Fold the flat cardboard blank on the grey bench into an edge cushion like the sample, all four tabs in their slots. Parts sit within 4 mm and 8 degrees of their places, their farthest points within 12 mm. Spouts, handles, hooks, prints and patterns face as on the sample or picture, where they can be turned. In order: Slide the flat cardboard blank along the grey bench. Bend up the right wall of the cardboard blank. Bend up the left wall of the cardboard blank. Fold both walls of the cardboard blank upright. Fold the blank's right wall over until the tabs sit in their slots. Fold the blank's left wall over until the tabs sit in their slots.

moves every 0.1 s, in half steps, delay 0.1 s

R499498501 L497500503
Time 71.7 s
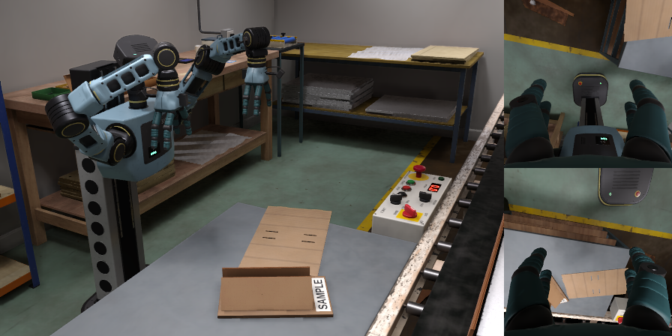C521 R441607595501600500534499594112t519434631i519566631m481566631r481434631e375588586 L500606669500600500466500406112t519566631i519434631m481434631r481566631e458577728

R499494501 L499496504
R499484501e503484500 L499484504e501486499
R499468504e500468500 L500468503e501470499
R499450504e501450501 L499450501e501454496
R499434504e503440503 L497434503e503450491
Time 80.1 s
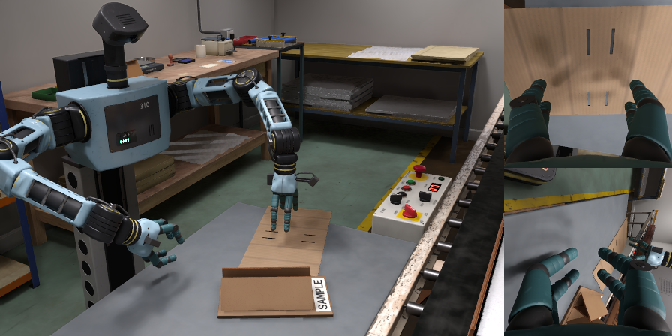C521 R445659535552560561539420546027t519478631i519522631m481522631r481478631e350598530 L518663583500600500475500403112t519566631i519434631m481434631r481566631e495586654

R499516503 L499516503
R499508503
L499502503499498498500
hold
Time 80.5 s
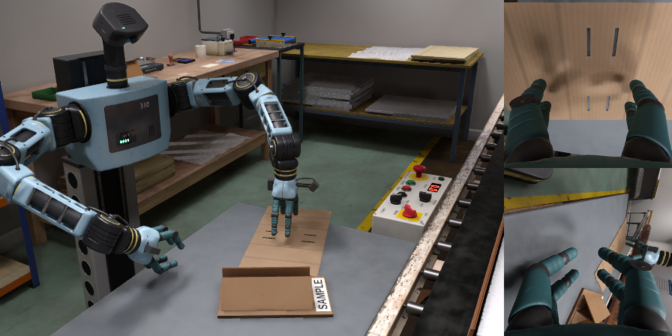C521 R445662535553558562537418544027t519478631i519522631m481522631r481478631e351600530 L518666583500600500476500403112t519566631i519434631m481434631r481566631e495588653

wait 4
L500498504
R498496505 L498498505
hold
L498498505
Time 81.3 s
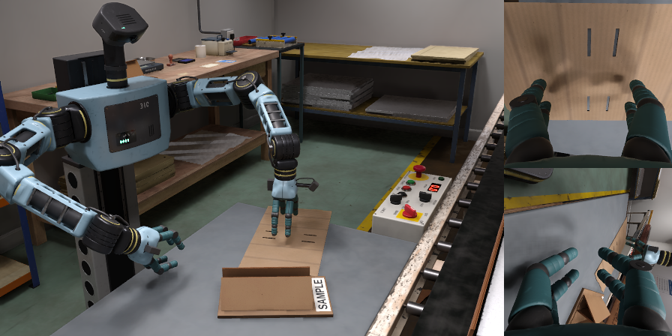C521 R445662535553558562537418544027t519478631i519522631m481522631r481478631e351600530 L518666583500600500477500403112t519566631i519434631m481434631r481566631e495588653

hold
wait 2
L499502503
L499510503
L499520503
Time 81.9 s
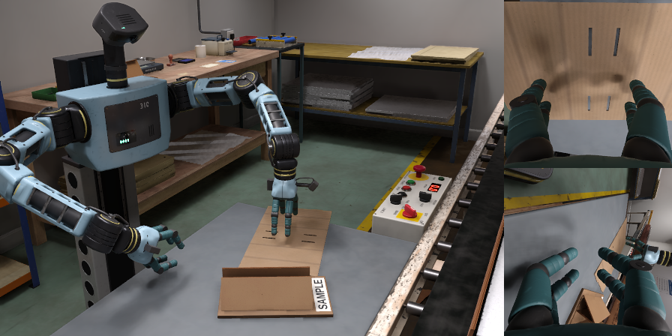C521 R445662535553558562537418544027t519478631i519522631m481522631r481478631e351600530 L518666584500600500477500403112t519566631i519434631m481434631r481566631e495588654

L499524503
L499526503
L500526504
L500524504
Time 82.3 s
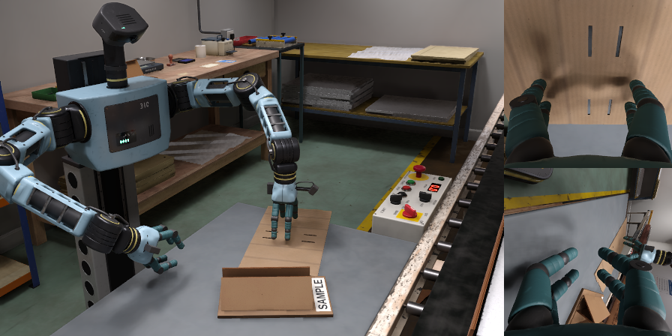C521 R445662535553558562537418544027t519478631i519522631m481522631r481478631e351600530 L518670584500600500477500403112t519566631i519434631m481434631r481566631e495590653

L499520503
L492516506498502501500
L481514511500504500500
L460514522501510502500
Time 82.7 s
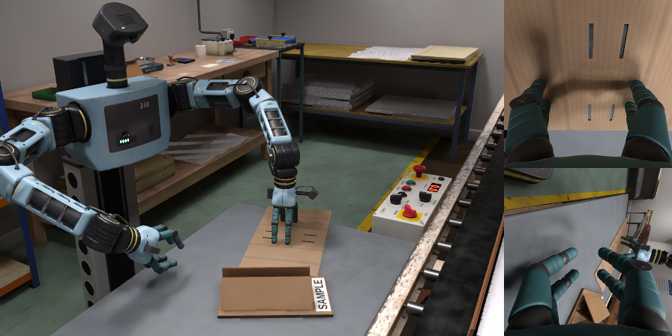C521 R445662535553558562537418544027t519478631i519522631m481522631r481478631e351600530 L518673584501600500477500403112t519566631i519433631m481433631r481566631e495591653

L434512534501516502500
L411510541501524502500
L396510542501528502500
L390510534501532502500m500501501
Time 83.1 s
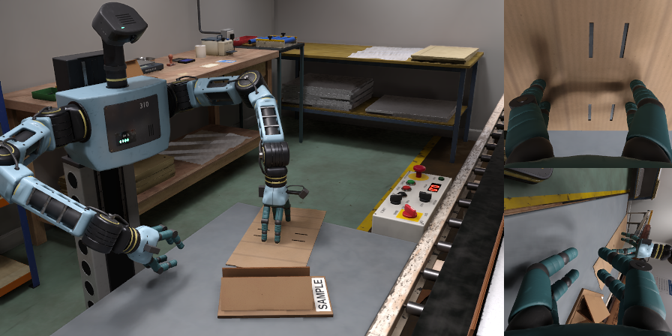C521 R445662535553558562537418544027t519478631i519522631m481522631r481478631e351600530 L510673587501600500470500405112t519567631i519433631m481433631r481567631e497587657

L391510522501534502500i500501501r500499501
L398508505501534502500
L406508490501534502500m500502501
L416510474501532502500r500499500
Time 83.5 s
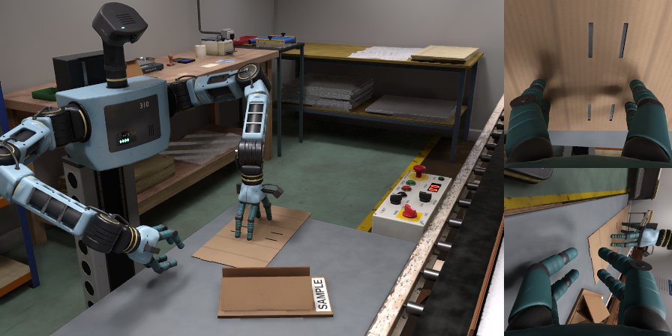C521 R445662535553558562537418544027t519478631i519522631m481522631r481478631e351600530 L494673591501600499454500411112t519566631i519433631m481433631r481566631e497583659

L427510460501532502500t499500500i500502500
L443508456501528502500m500503501
L458508460501522502500i500503501
L473508471500514500500m500504501
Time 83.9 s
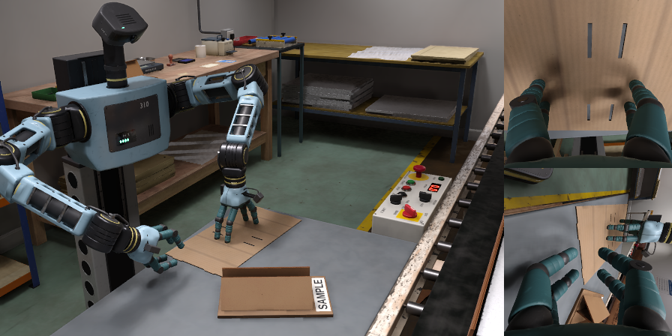C521 R445662535553558562537418544027t519478631i519522631m481522631r481478631e351600530 L483673586500600500440500420112t518566631i519432630m481432631r481565631e494583653

L486508485500508500500i500504501
L492508493m500504501
Lm500505501
hold
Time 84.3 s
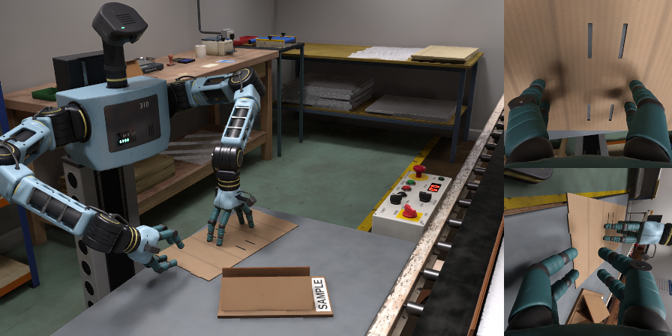C521 R445662535553558562537418544027t519478631i519522631m481522631r481478631e351600530 L480673582500600500435500424112t518566631i519433630m481433630r481566631e492584650

R501500502 Li500504502
Lm500505502
R504502505 Lt501500500i500505502r500500501
R505504506 Li500505502
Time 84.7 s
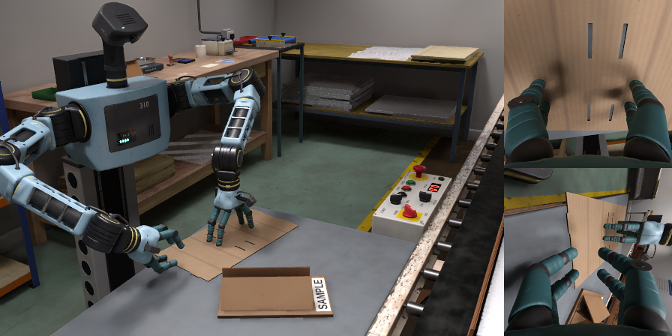C521 R445662535553558562537418544027t519478631i519522631m481522631r481478631e351600530 L480673582500600499435499424112t518566631i519433630m481433630r481566631e492585650

R509506509 Lm500505503
R510508511 Li500505502m500506503
R510508511502500499500 Lt500501500r500500499
R510508511
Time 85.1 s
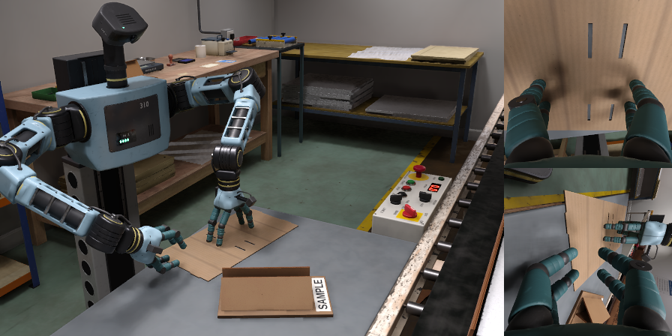C521 R447663537553558562537418544027t519478631i519522631m481522631r481478631e352601529 L480673582500600499435500424112t519566631i519433631m481433631r481566632e492585650

R509506509
R510506511 Li500505503
R509508509
R506510508 Li500506503
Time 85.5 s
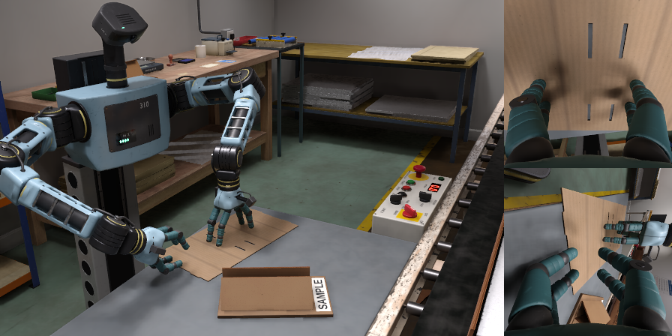C521 R448664538553557562537418543027t519478631i519522631m481522631r481478631e354601529 L480673582500600500435500424112t519566631i519433631m481433631r481566631e492585650

R504512505 Li500506502m500506502
R501512502
R500512500
R500514500 Lm500506502r500500501
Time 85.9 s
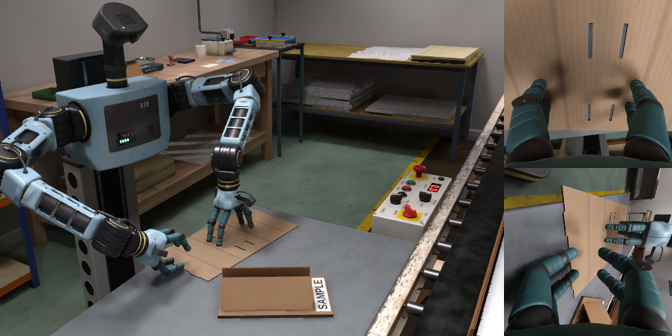C521 R449666539554557562537418543027t519478631i519522631m481522631r481478631e355602529 L480673582500600500435500424112t519566631i519434631m481434631r481566631e492584650

R500514500501500502500 Lt500499500
R499514503
R499514503
R499514503
